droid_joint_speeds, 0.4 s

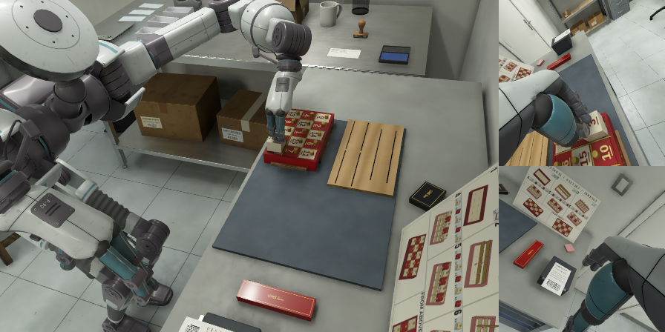R joints 144 81 -67 120 -91 95 -142, 591 -416 283, -1 0 -100, 100 0 -1, 119, tips 21 -14 152, 30 130 154, 6 130 155. L joints 141 65 -94 112 121 -66 -37, 646 213 101, -1 0 -100, -15 99 0, 0, tips 22 -47 153, 33 -66 154, 9 -69 154. Torso joints 267. Base. Camera 957 -644 765, -33 69 -65, 93 36 -9

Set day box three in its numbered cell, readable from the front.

[0.00, 0.00, 0.00, 0.00, 0.00, 0.00, 0.00, 0.00, 0.000, 0.000, 0.000, 0.000, 0.000, 0.000, 0.000, 0.000, 0.000, -0.01, 0.00, 0.01, 0.01, -0.01, 0.01, -0.05, 1.00, 0.000, 0.000, 0.000, 0.000, 0.000, 0.000, 0.000, 0.000, 0.000, 0.000, 0.000, 0.000, 0.000]
